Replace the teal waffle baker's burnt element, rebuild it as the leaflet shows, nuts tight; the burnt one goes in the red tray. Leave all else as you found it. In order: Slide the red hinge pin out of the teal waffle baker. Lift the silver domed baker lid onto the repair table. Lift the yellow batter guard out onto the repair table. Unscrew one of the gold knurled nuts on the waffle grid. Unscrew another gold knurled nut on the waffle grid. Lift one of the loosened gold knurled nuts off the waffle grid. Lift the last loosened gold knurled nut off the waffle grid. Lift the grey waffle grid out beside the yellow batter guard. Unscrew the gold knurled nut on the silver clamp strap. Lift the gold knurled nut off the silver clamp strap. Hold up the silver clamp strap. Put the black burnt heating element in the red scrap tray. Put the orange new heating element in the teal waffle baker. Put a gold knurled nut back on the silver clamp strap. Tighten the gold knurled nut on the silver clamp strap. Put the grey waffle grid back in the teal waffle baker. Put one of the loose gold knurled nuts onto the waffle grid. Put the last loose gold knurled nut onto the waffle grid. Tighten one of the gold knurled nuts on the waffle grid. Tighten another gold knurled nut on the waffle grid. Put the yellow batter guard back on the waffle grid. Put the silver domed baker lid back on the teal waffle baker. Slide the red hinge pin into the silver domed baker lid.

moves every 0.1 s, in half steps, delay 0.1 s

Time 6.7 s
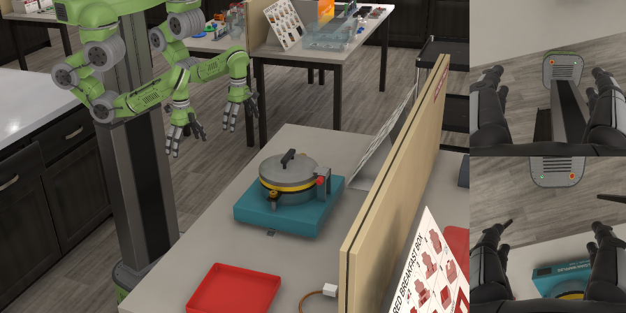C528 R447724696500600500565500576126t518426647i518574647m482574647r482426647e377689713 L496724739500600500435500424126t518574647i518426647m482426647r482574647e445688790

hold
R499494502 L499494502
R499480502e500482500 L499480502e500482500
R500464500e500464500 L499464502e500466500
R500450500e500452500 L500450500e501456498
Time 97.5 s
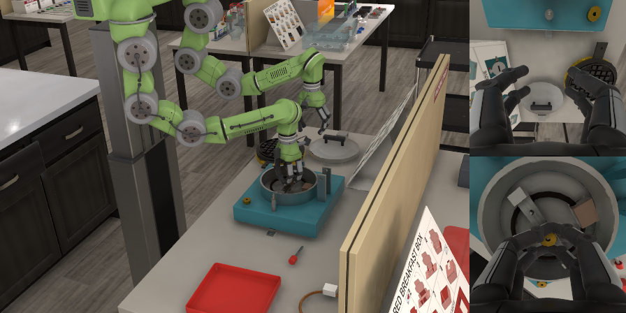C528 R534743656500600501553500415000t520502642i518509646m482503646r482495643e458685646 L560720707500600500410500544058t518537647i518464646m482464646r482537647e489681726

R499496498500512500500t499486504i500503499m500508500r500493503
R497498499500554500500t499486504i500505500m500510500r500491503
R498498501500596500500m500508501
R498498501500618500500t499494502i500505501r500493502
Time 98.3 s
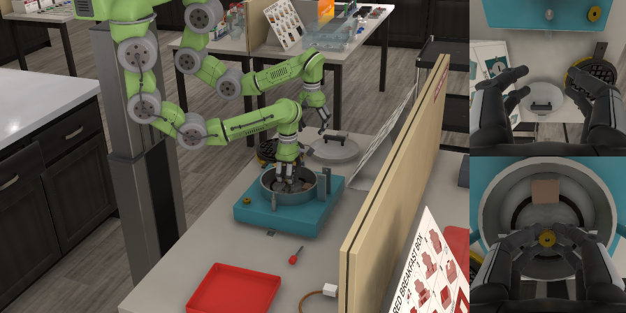C528 R535742655500600500445500417013t518485647i518514646m482514647r482485647e458687646 L560720707500600500410500544058t518537647i518464646m482464646r482537647e489681726

R497498499500624500500
R497498499500622500500
R498500501500622500500
R498500501500622500500
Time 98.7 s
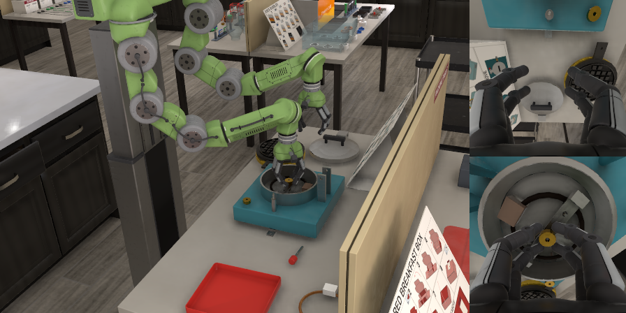C528 R534743655500600500400500491012t518485647i518514646m482514647r482486647e458689647 L560720707500600500410500544058t518537647i518464646m482464646r482537647e489681726

R497498499500622500500
R497498499500622500500
R499498498500622500500
R497498499500624500500
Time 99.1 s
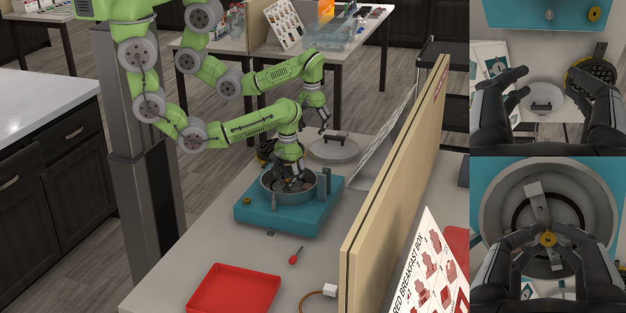C528 R535742655500600500430501572012t518485647i518514646m482514647r482486647e458691647 L560720707500600500410500544058t518537647i518464646m482464646r482537647e489681726

R497500499501622502500
R498498501500622500500
R497500499500622500500
R498498501500622500500
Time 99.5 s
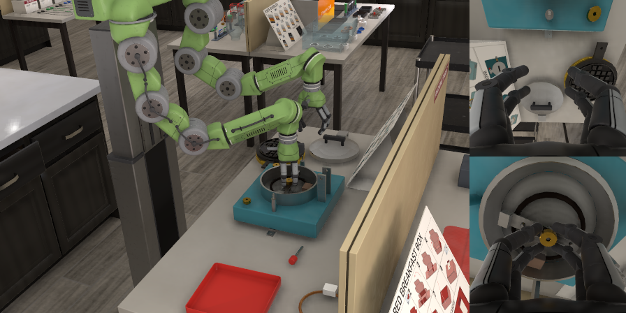C528 R534743655500600500512500599012t518485647i518514646m482514647r482486647e459692647 L560720707500600500410500544058t518537647i518464646m482464646r482537647e489681726

R497498499500622500500
R497498499500622500500
R497500499500624500500
R497500499500622500500
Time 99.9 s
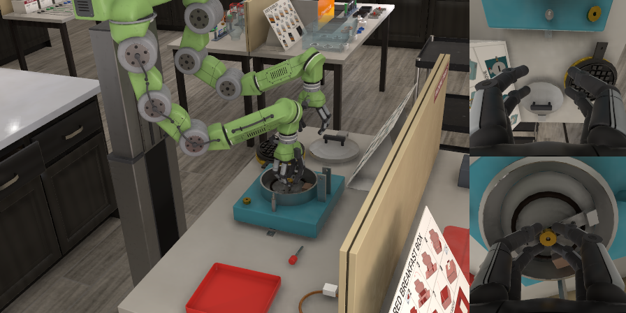C528 R535742655499600500585501553012t518485647i518514646m482514647r482486647e459693647 L560720707500600500410500544058t518537647i518464646m482464646r482537647e489681726

R497498499500622500500
R497498499499624498500
R497498499499616498500
R498500501500572500500
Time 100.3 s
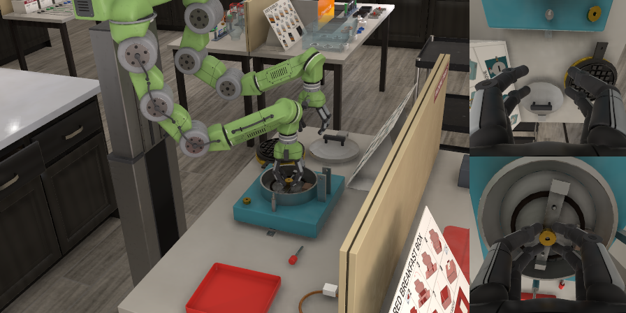C528 R534743655499600500595500468012t518485647i518514646m482514647r482486647e459694647 L560720707500600500410500544058t518537647i518464646m482464646r482537647e489681726

R498498501502528499500
hold
hold
R499500498499498498500t500504500i500498500m500497500r500503500
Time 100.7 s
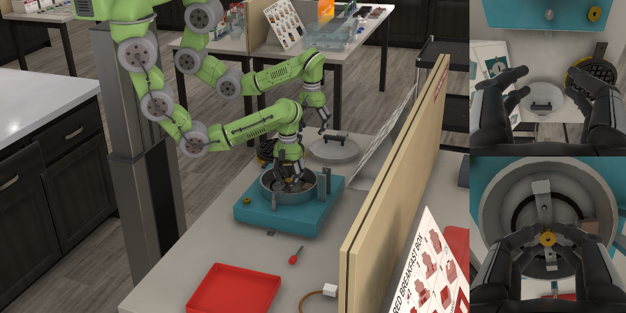C528 R534743656500600501585500448012t518485647i518514646m482514647r482486647e459694647 L560720707500600500410500544058t518537647i518464646m482464646r482537647e489681726

R499502498497496499500t500506500i500496500m500495500r500505500
Rt500506500i500496500m500495500
R498500501500496500500t500501500i500495500m500495500r500505500
R497498499500496500500i500495500m500495500r500505500
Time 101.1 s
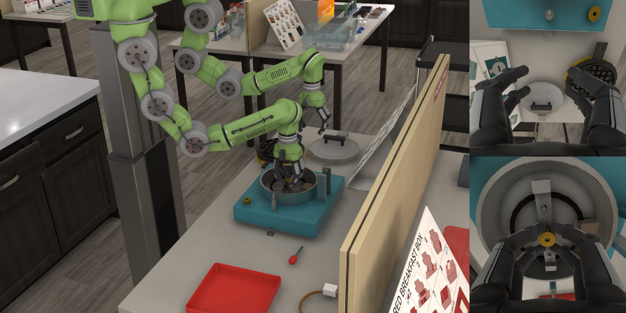C528 R535743655500600500586500449005t518490647i518511646m482509647r482490647e459694647 L560720707500600500410500544058t518537647i518464646m482464646r482537647e489681726

R497498499500488500500i500495500m500499500r500505500
R497500499500448500500t500502499i500497500m500498499r500502499
R497500499500406500500t500517492i500480489m500479488r500521488
R497498499500384500500t500528483i500464474m500463474r500537473
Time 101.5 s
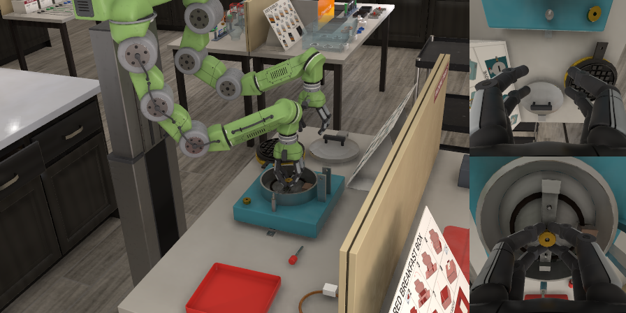C528 R535743655500600500596500473001t518490647i518508647m482507647r482493647e459694647 L560720707500600500410500544058t518537647i518464646m482464646r482537647e489681726

R497498499500378500500t500536473i500453456m500453457r500548456
R499496498500376500500t500531476i500457460
R497496499500378500500t499531476m500456460r500545459
R497496499500378500500i500457461
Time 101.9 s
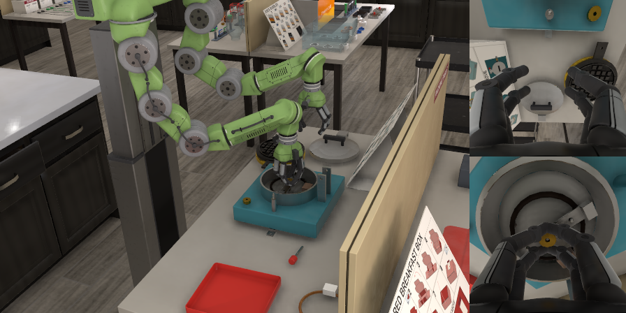C528 R535743656500600500582500557000t520497644i518503644m482502644r482496645e459693647 L560720707500600500410500544058t518537647i518464646m482464646r482537647e489681726

R497496499500378500500
R497496499500376500500
R498496496500376500500r500545458
R498496496500378500500i500456460
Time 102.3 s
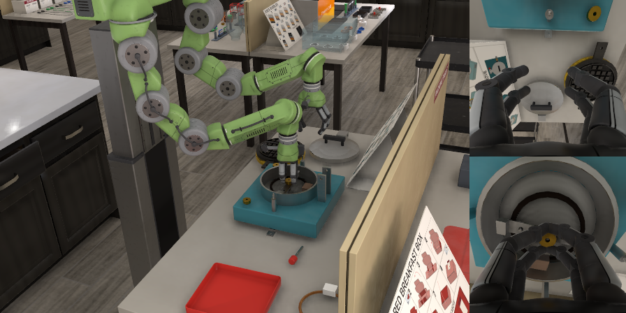C528 R535743656500600500507500600000t519498644i518504645m482502644r482496645e459692647 L560720707500600500410500544058t518537647i518464646m482464646r482537647e489681726

R499496498500378500500i500456459r500546457
R499498498500378500500
R499498498500378500500
R499496498500378500500 L497498499
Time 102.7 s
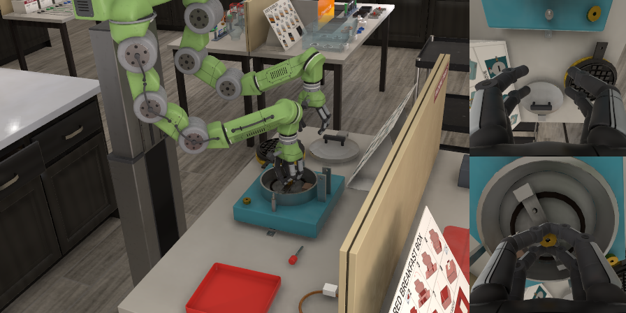C528 R535743656499600500427500569000t519500642i518505645m482501644r482496645e459691647 L560720707500600500410500544058t518537647i518464646m482464646r482537647e489681726

R497496499502376499500t499527479
R497498499502376499500
R496498497499378498500
R496498497499378498500t499527480i500454457
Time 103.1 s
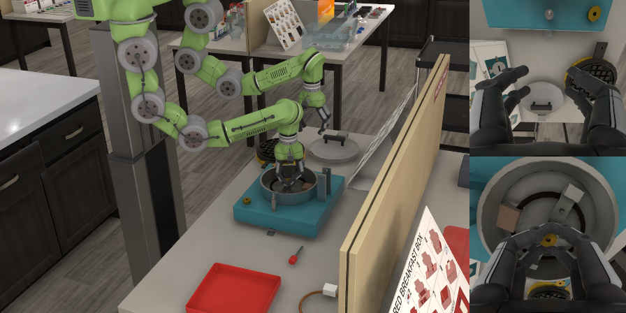C528 R535743656499600500401499487000t519500641i518506646m482502644r482495646e459689647 L560720707500600500410500544058t518537647i518464646m482464646r482537647e489681726

R499498498500378500500
R499498498500378500500r500547456
R498498496500378500500r500547455
R498498496500376500500i500452456
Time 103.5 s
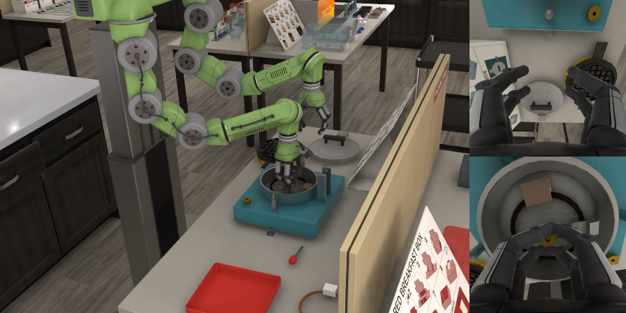C528 R535743656500600500448499415000t520500641i518507647m482501644r482495646e459687647 L560720707500600500410500544058t518537647i518464646m482464646r482537647e489681726

R499498498500378500500r500546456
R499498498500378500500
R499496498502386499500r500547456
R499498498502426499500
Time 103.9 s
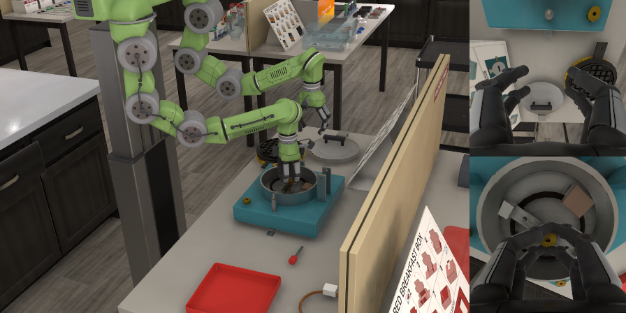C528 R534743656500600499533499406000t520501641i518507647m482501643r482495646e458685647 L560720707500600500410500544058t518537647i518464646m482464646r482537647e489681726

R499498498500472500500
Rr500548455
R499498498500500500500
hold
Rr500549454
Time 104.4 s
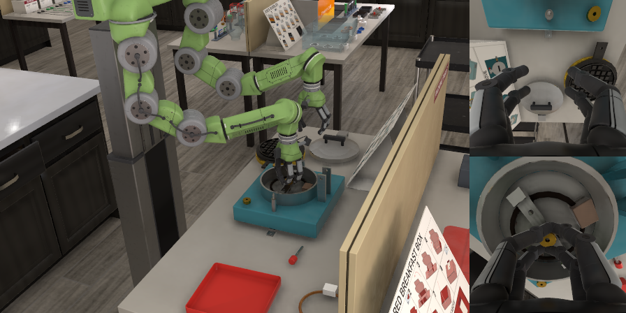C528 R535743655500600500553500415000t520500641i518507647m482501643r482494647e458684647 L560720707500600500410500544058t518537647i518464646m482464646r482537647e489681726

Ri500453456m500459462r500548454
R497496499500502500500t499518488i500461470m500468476r500540469
R498496501500504500500t499501499i500484490m500492494r500516489
Rt499487505i500504499m500511503r500496499
R498496501499512498500t499487505i500507500m500514504r500494499
R498496501499552498500t499488504
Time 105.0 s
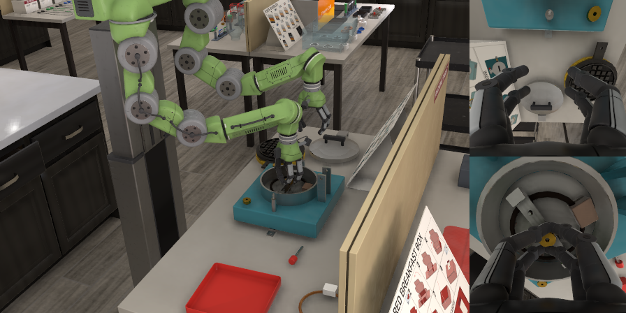C528 R535743655500600500552500414000t519498642i518506645m482501643r482495645e458684647 L560720707500600500410500544058t518537647i518464646m482464646r482537647e489681726

R497498499500596500500t499492502i500508502m500511503r500492501
R497500499500618500500t500497501i500503501m500504501
R497500499500622500500t499500500m500501500r500499500
R498500501500622500500t500501500i500499500
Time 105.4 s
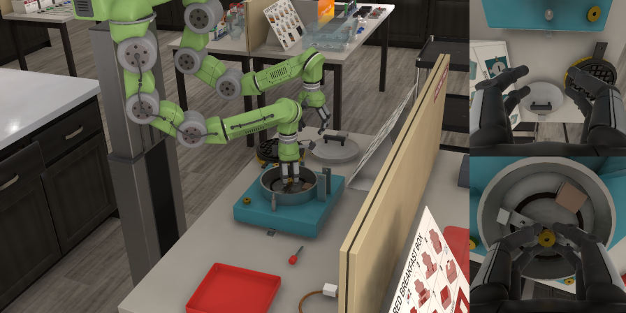C528 R535742655500600500496500400014t518485647i518515647m482515647r482485647e458686647 L560720707500600500410500544058t518537647i518464646m482464646r482537647e489681726

R497498499500622500500
R496498500500622500500
R497500499500622500500m500499500
R498500501500622500500
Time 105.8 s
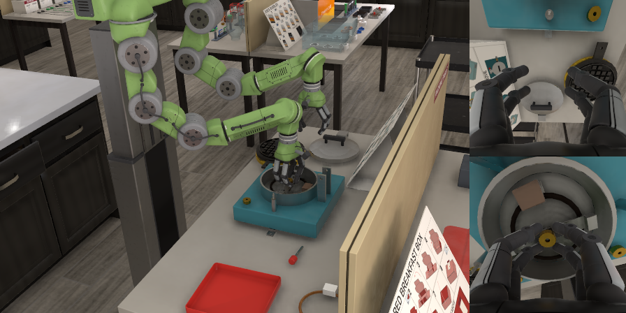C528 R535742655500600500420500440012t518486647i518514647m482515647r482486646e458688647 L560720707500600500410500544058t518537647i518464646m482464646r482537647e489681726

R497500499500622500500
R497498499500624500500
R497498499500624500500
R497498499500622500500
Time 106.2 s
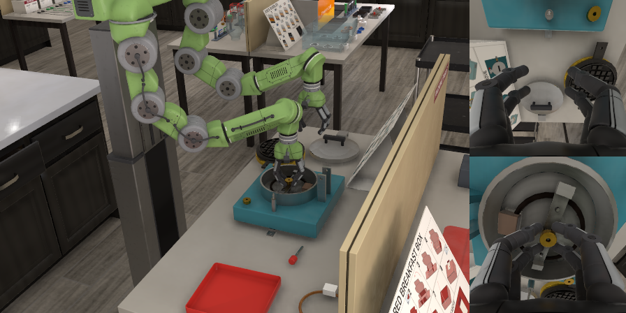C528 R535743655499600500403499524012t518486647i518514647m482514647r482486646e459690647 L560720707500600500410500544058t518537647i518464646m482464646r482537647e489681726

R498498501500622500500
R497500499500622500500
R498500501500622500500
R497500499500622500500
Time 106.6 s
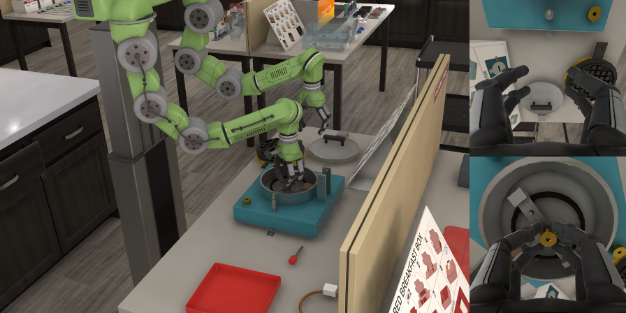C528 R535742655500600500448500586012t518486647i518514647m482514647r482486646e459691647 L560720707500600500410500544058t518537647i518464646m482464646r482537647e489681726

R497498499500622500500
R497498499500622500500
R497498499500622500500
R498498501500622500500
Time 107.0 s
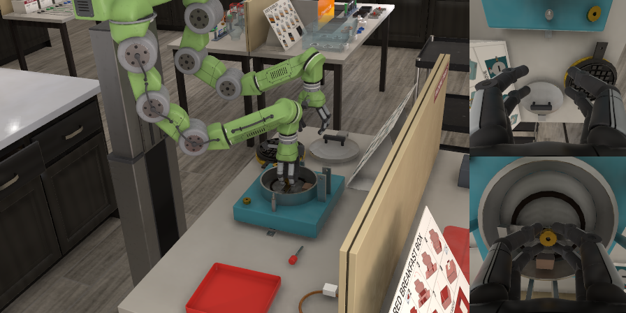C528 R535743655500600500544500590012t518486647i518514647m482514647r482486646e459693647 L560720707500600500410500544058t518537647i518464646m482464646r482537647e489681726

R498498501500622500500
R497500499500622500500
R497500499500622500500
R497498499499624498500
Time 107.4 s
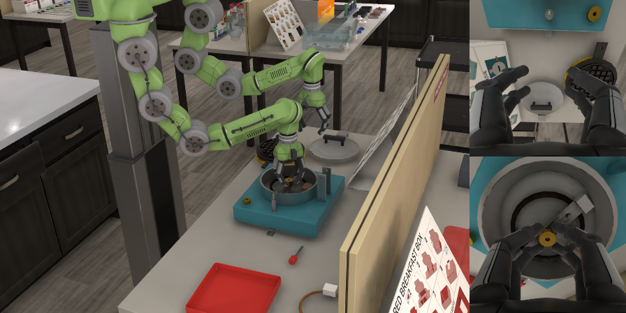C528 R535743655500600500597500523012t518486647i518514647m482514647r482486646e459693647 L560720707500600500410500544058t518537647i518464646m482464646r482537647e489681726

R497498499499614498500
R497500499500572500500
R498498501500528500500
hold
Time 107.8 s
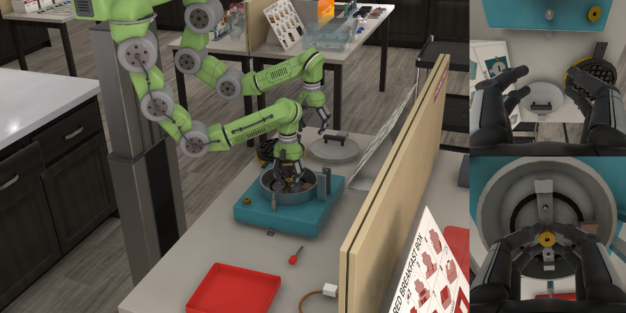C528 R535743655500600500587500450012t518486647i518514647m482514647r482486646e459694647 L560720707500600500410500544058t518537647i518464646m482464646r482537647e489681726

R497498499
Rt500503500i500496500m500496500r500502500
R497500499502498499500t500506500i500494500m500494500r500505500
hold
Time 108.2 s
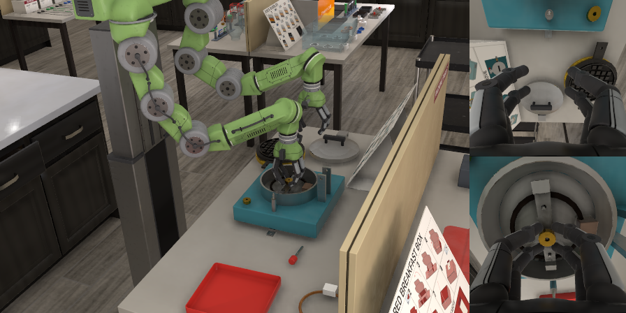C528 R535743655500600500586500449009t518487647i518512647m482512647r482486646e459694647 L560720707500600500410500544058t518537647i518464646m482464646r482537647e489681726

R497500499502498499500t500506500i500494500m500494500r500505500
R497498499500496500500t500501499i500494499m500494499r500505500
R497498499500496500500r500505500
R497500499500488500500t500502499i500497499m500497499r500501499
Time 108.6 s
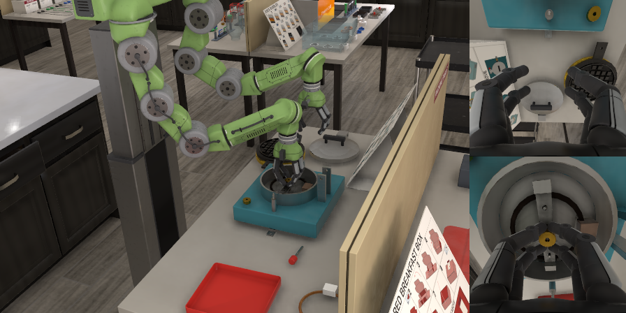C528 R535743655500600500587500451000t519491647i518507647m482507647r482491647e459694647 L560720707500600500410500544058t518537647i518464646m482464646r482537647e489681726

R497498499500448500500t500517492i500477487m500478487r500521488
R497498499500406500500t500528484i500463474m500464474r500535475
R497498499500384500500t500530481i500460468m500461469r500539471
R497496499502378499500t499531478i500457464m500458465r500541467
